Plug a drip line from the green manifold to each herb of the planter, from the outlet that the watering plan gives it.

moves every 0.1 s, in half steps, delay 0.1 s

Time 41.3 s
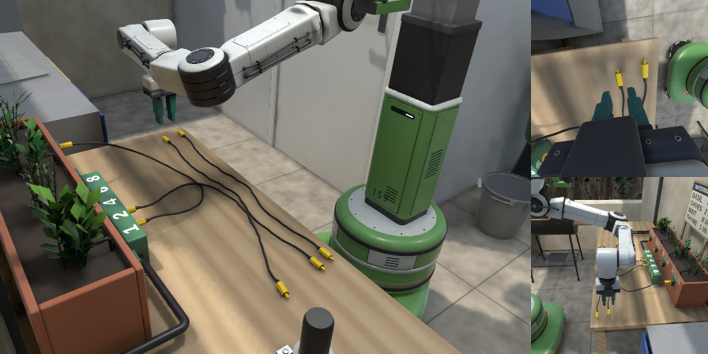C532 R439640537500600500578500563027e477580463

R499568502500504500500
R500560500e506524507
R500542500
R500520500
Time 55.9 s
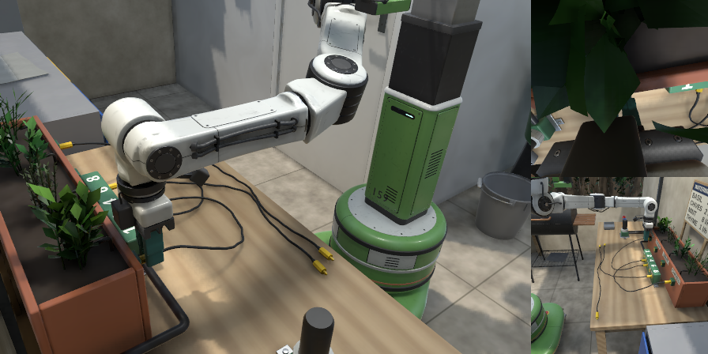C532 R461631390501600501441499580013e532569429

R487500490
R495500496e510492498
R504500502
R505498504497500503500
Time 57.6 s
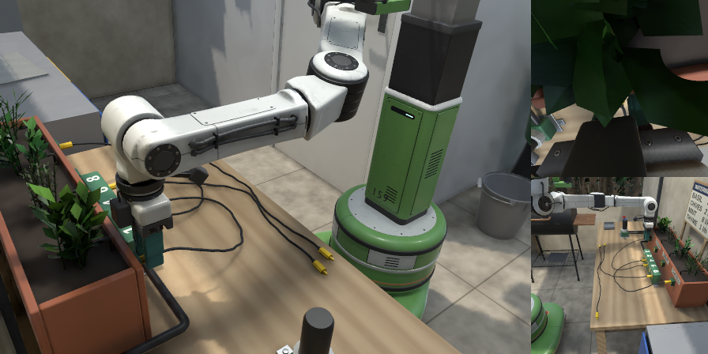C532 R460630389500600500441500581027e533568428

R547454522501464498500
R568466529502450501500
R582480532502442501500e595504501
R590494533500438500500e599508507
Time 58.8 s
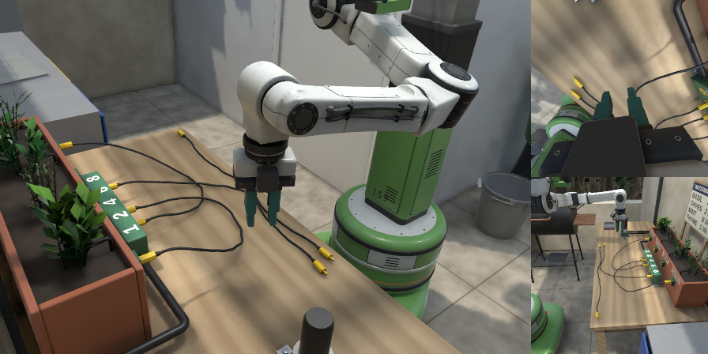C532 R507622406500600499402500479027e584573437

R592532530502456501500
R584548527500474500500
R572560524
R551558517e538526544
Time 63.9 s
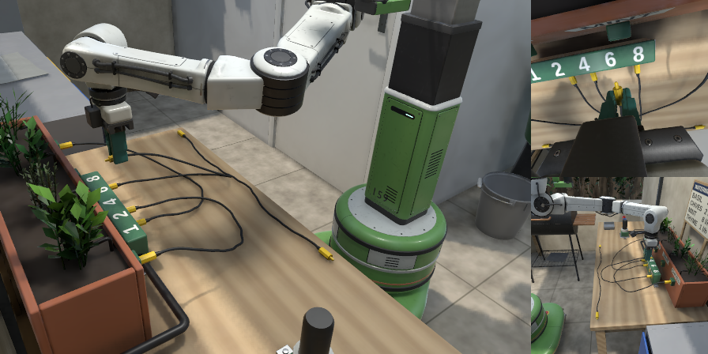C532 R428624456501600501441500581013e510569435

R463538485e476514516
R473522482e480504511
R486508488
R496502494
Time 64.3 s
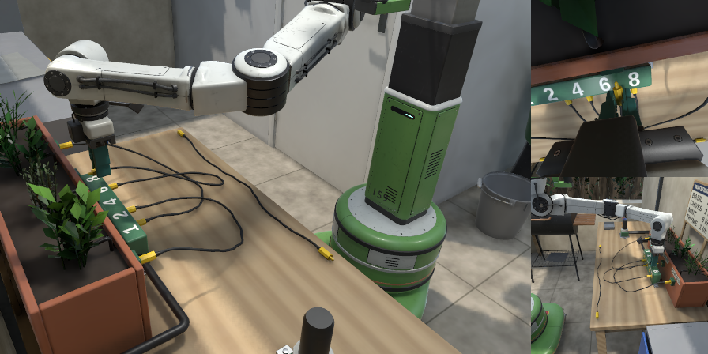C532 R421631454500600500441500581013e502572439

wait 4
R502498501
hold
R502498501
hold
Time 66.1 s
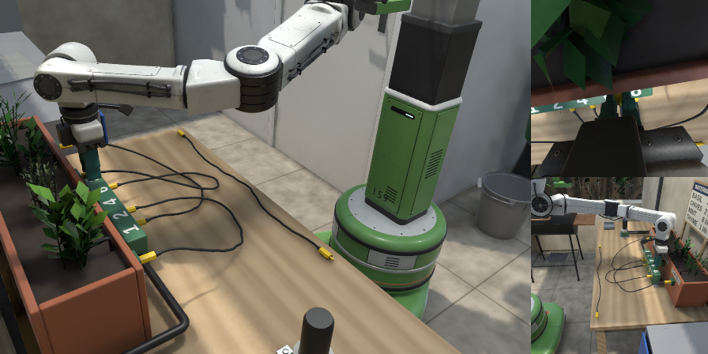C532 R417631451501600501441500581013e498571442

R485500489
R486500492
R494500498
R503500503
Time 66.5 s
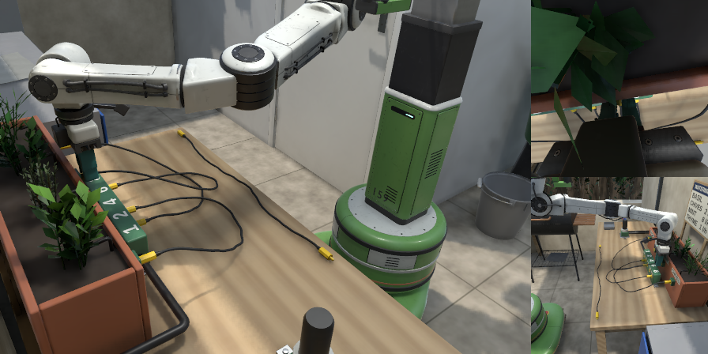C532 R416631450503600502441500581013e497571443

hold
R503500503
hold
hold
R499498502
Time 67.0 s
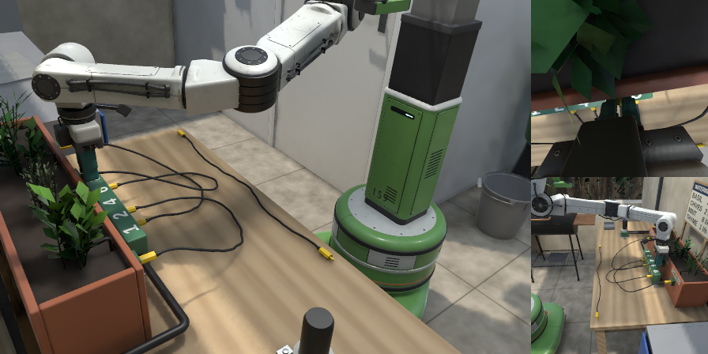C532 R416631450500600500441500581013e498571442

R498498499500500500515
hold
hold
hold
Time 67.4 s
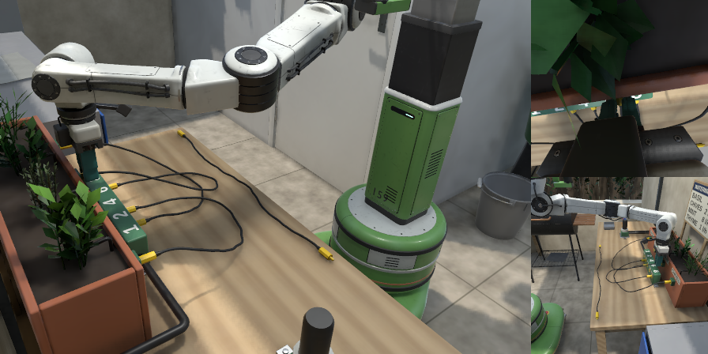C532 R416631450500600500441500581013e498571442

hold
hold
R502498501
R504482502
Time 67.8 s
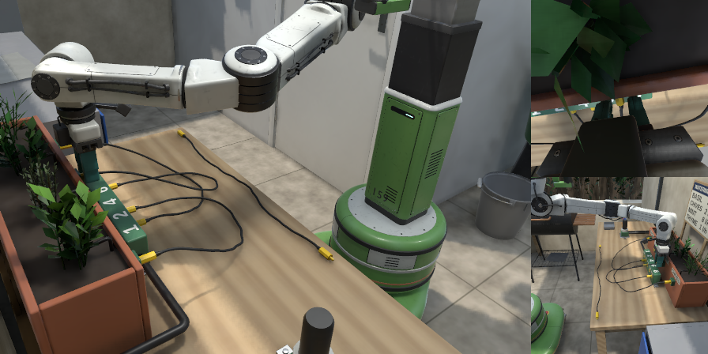C532 R416631450500600500441500581028e498571442

R509462504500498500500
R536450507500486500500e532474476
R567450506500470500500
R597464495500458500500
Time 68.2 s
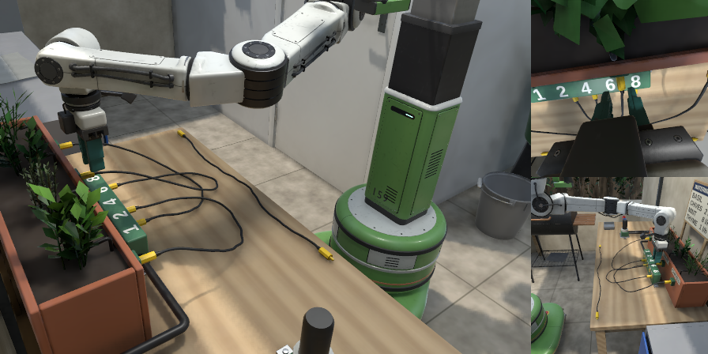C532 R421623451500600500436500576028e501568439

R615482483500452500500
R623496476501448498500
R624502474503448499500e619518474
R623504471503448499500
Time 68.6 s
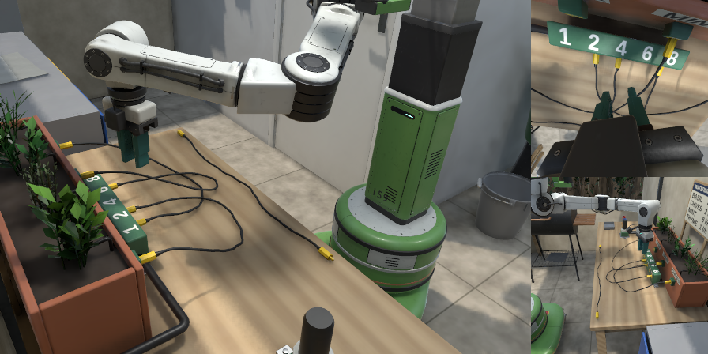C532 R445620447500600500413500550028e522570431

R623504469500448500500
R623504469501448498500
R623504469501448498500e626496505
R623504471501448498500e628478510
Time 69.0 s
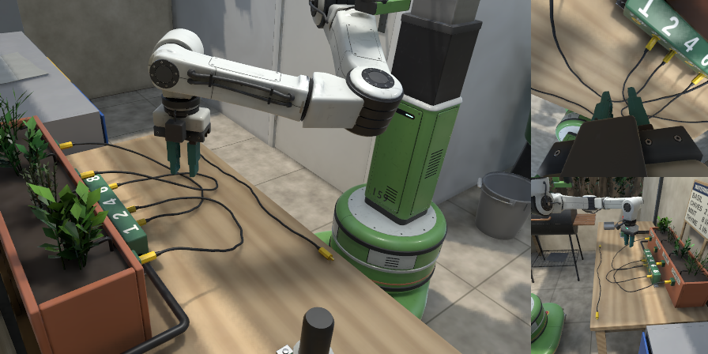C532 R470621441500600500401500514028e548574429

R623504471500450500500e627488523
R623504471500450500500e626504536
R623504471501450498500e618512545
R621504470503450499500e614512554
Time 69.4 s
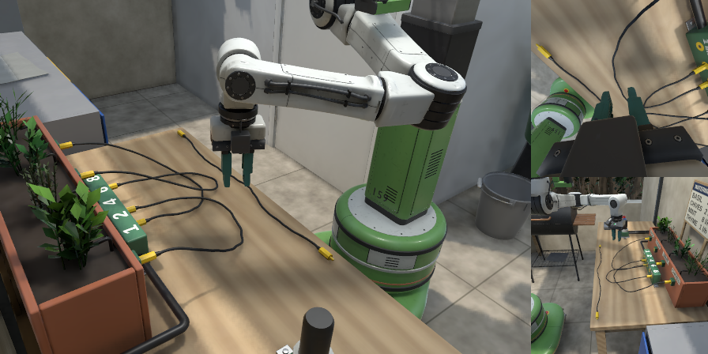C532 R496622434499600499403499477028e576572433

R621508470502450501500e606508562
R620518472501458498500e602506567
R613530474501468498500
R599548476500482500500
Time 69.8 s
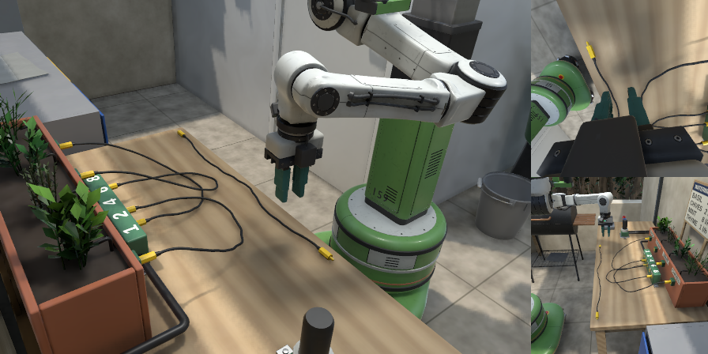C532 R522625428500600500415500447028e599574446

R584560481
R557558487
R534546492
R514526497
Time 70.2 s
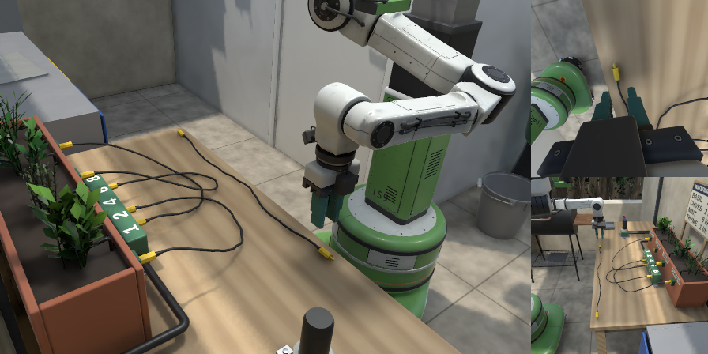C532 R537636424499600500418500442028e611580459

hold
R500502500
hold
hold
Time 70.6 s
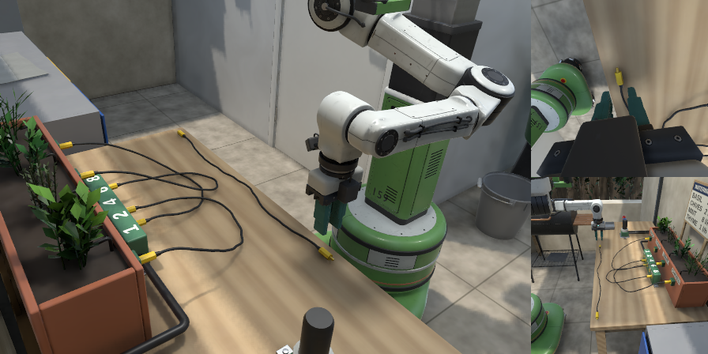C532 R538639424500600500418500442028e612582461

hold
R498498499
hold
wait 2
R500518500
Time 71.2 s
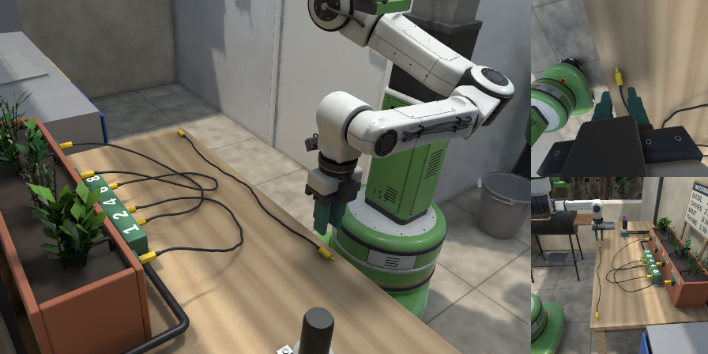C532 R538639424500600500418500442028e612582461

R500540500500498500500e496516505
R499560502e493522506
R500568500498498499500
R500560500
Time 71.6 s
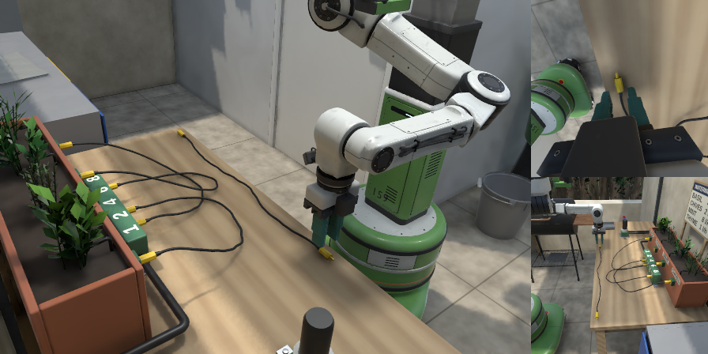C532 R538648424500600500419500442028e611584462

R500542500
R500522500
R500506500
hold
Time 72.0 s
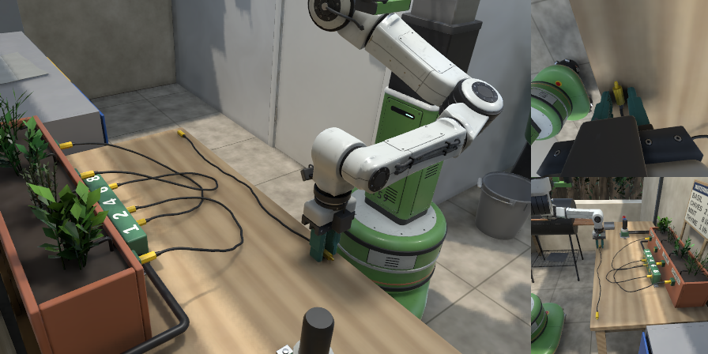C532 R538656424500600500419500441028e610589463

R500502500500500500473
hold
hold
hold
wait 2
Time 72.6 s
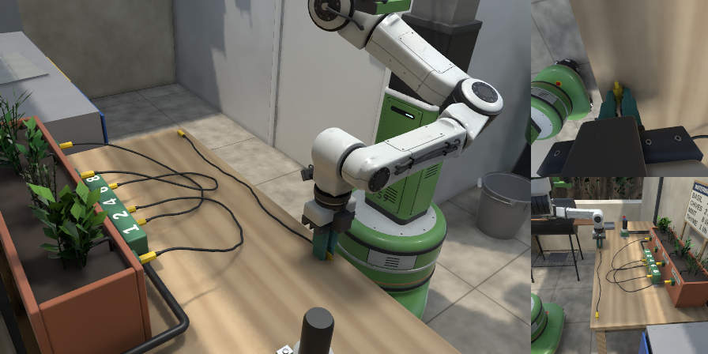C532 R538656424500600500419500441013e610589463

hold
hold
R498482499
R496458500
R488428502
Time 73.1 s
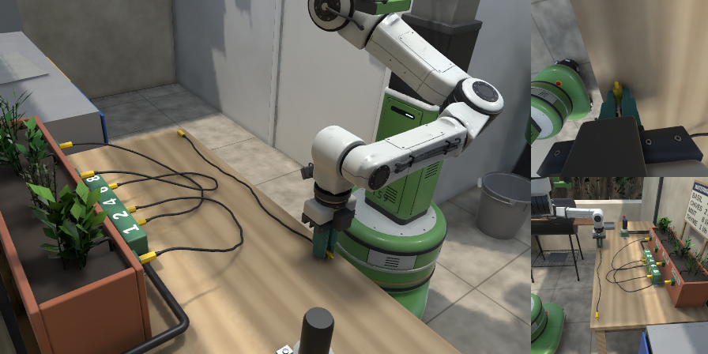C532 R538653424500600500419500441013e610589463

R477410503e493456469
R457398504e479450452
R442400504e464450441
R428416507500512500500
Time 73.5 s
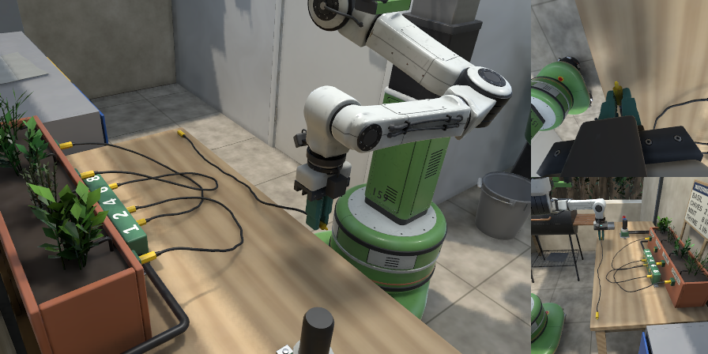C532 R531634424500600500419500441013e609581457

R419436507500526500500
R420460505500544500500
R424476505502558501500
R426488506502564501500
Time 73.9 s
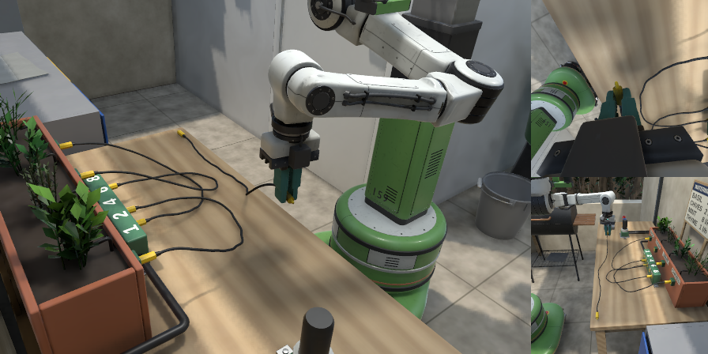C532 R515622426500600500408500462013e597573444

R426494506500564500500e436482460
R426498506500562500500e433482463
R426500506499562502500e435486468
R424500505499564502500
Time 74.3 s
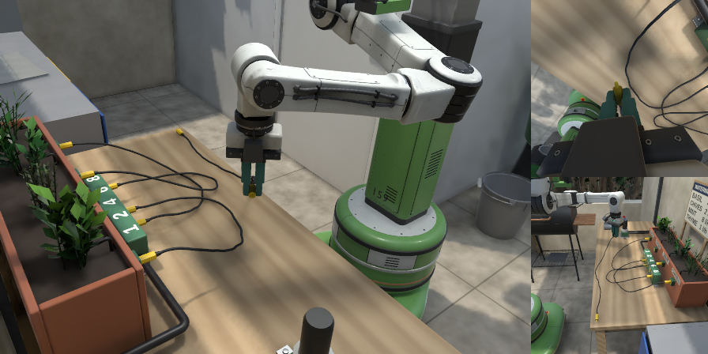C532 R499621427500600500400500508013e582570436

R425500508500564500500
R425500508500564500500
R426502506499564502500
R427506504499564502500e428490485
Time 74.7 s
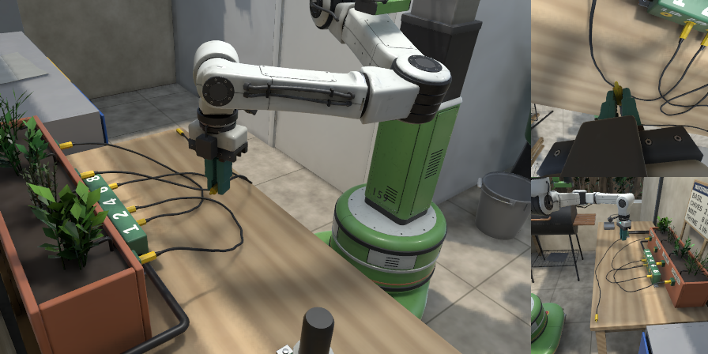C532 R483621428500600500415500552013e567568430

R427516504500560500500e429492488
R430532501500542500500
R435552499499522502500
R450570496499508502500
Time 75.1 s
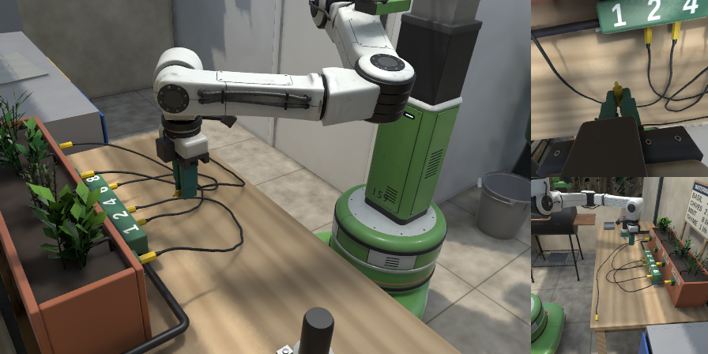C532 R468626429500600501439500579013e552568428

R466582494
R478578491
R484566491e482526507
R483542489
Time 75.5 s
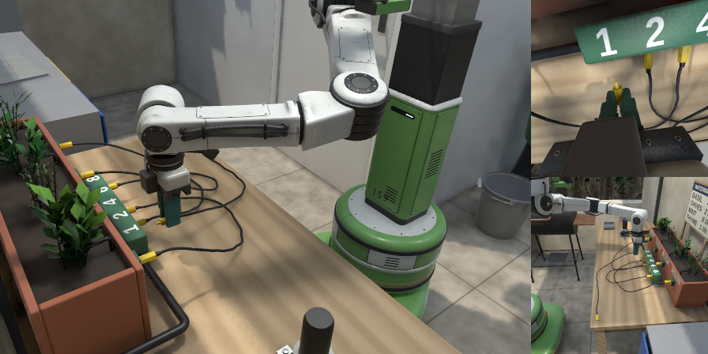C532 R461643427500600501441500581013e544577430

R480524485
R487510490
hold
R500498500
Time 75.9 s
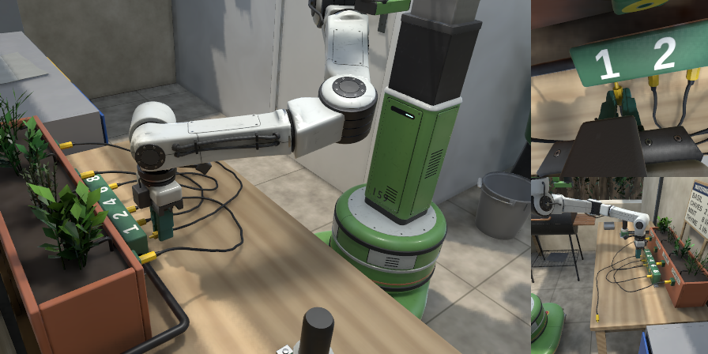C532 R458648425500600500441500581013e540579430

hold
R499498497
R495498496
R490496492
R487498490
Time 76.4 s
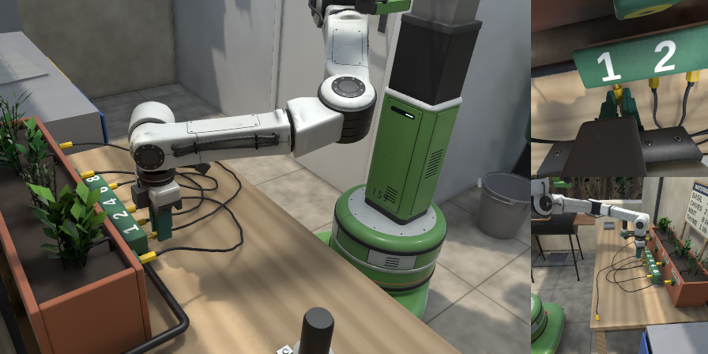C532 R457647424500600500441500581013e539579430

R487498490
R485500489
R483498489
R482498486
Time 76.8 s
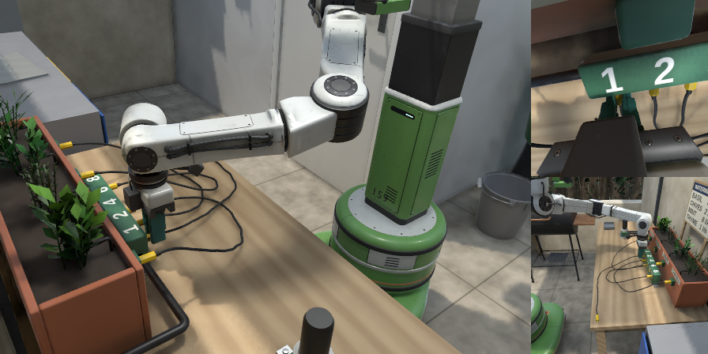C532 R454647422500600501441500581013e536578431

R478498484
R480498485497500503500
R487498490
R495498496
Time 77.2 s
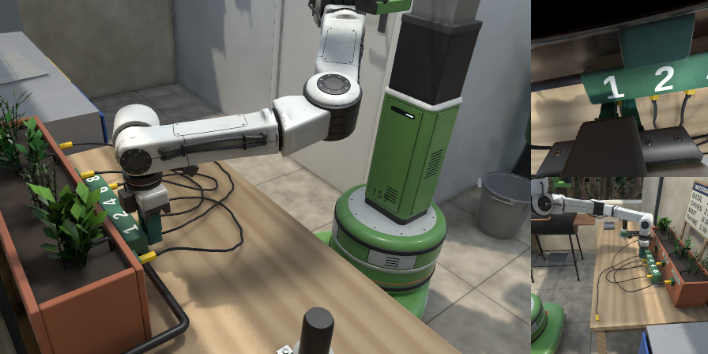C532 R453647422502600502441500581013e533578431

R504498502
R506498502
hold
hold
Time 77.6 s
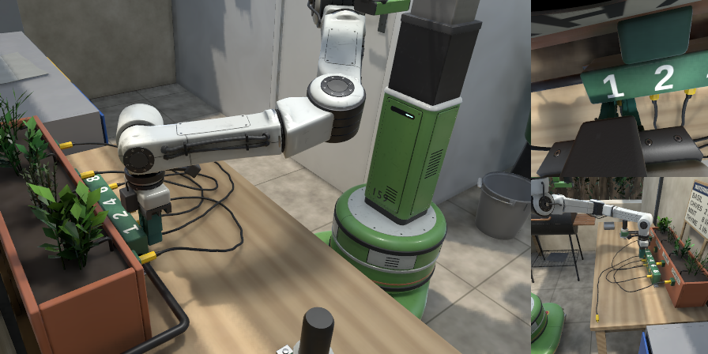C532 R453647421500600500441500581013e535579431

R499498502
R498498499500500500514
hold
hold
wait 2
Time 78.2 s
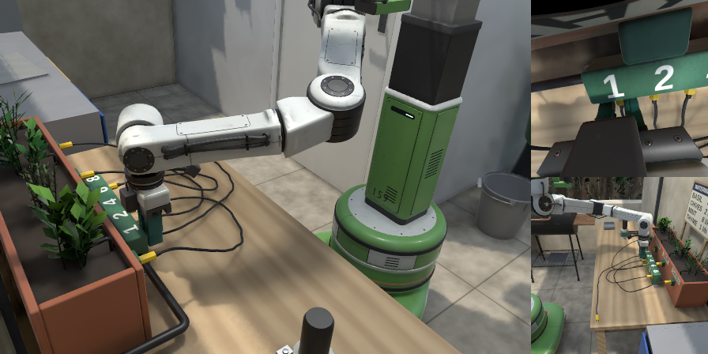C532 R453647421500600500441500581023e535579431

hold
R502496501
R503478503
R505454509500502500500e506472492
R511426524500516500500e514454486
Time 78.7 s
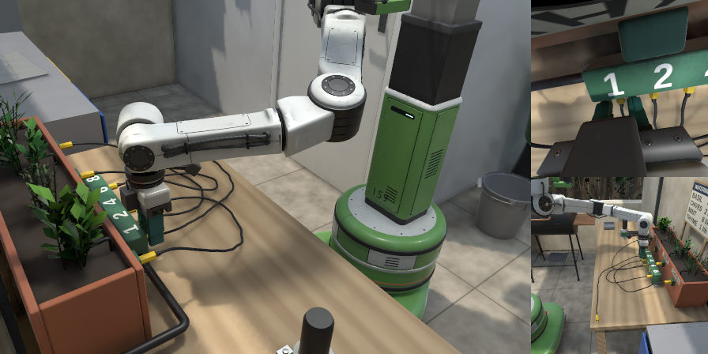C532 R453646422500600500441500581027e535578431

R516410544501532498500
R513412573501542498500
R506430600500546500500
R497458620500548500500
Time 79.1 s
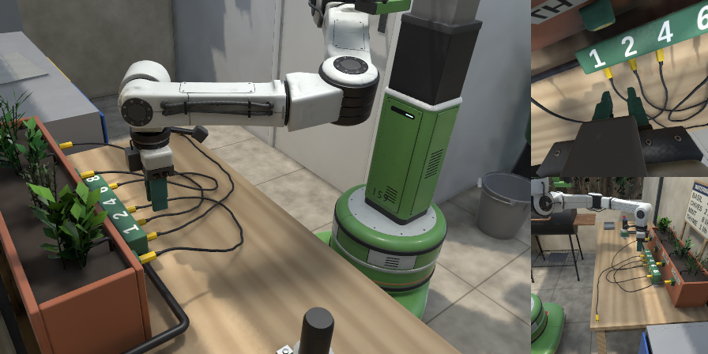C532 R456629431500600500458500591027e538568428

R492482629501548498500e464492502
R486496633503546499500e448496506
R486498633502546501500
R486500633500546500500
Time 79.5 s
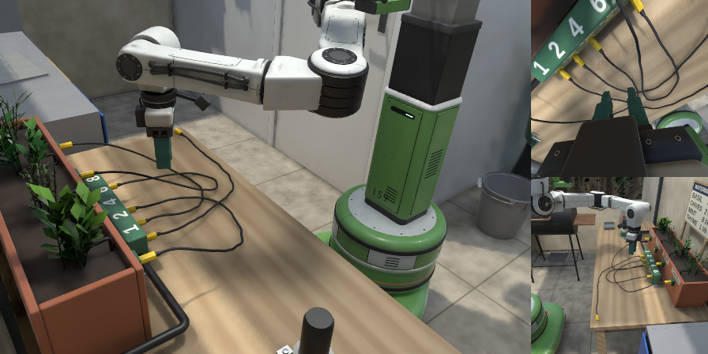C532 R454623457500600500491500600027e532566428

R487500634500548500500
R487500634501548498500e414500525
R487498634501546498500e406498532
R485498633500546500500e400500543
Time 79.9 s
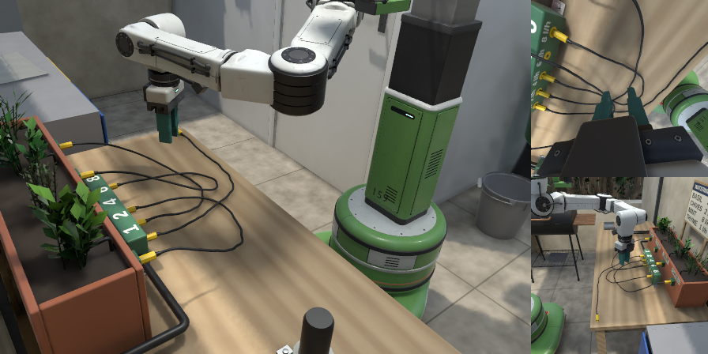C532 R452623485500600499526500597027e515567433

R486500631502546501500e400506553
R486500631502546501500e398502563
R487502634502546501500e398500572
R488510632500542500500
